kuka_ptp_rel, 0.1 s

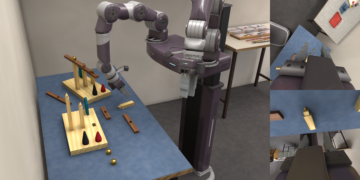R joints -3 63 8 107 6 33 1, 290 -165 85, -53 2 -85, -6 -100 1, 51. L joints 35 1 16 123 -1 21 76, 352 392 361, 27 20 -94, 90 31 32, 46. Torso joints 812. Base. Camera 967 1015 845, -47 -74 -48, -84 54 -1

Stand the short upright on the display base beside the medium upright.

L: PTP_REL {A1 -0.02, A2 0.05, A3 0.00, A4 -0.04, A5 -0.03, A6 0.01, A7 0.04}
SET_base({forward 0.6, left -3.5, turn_left 0.86})
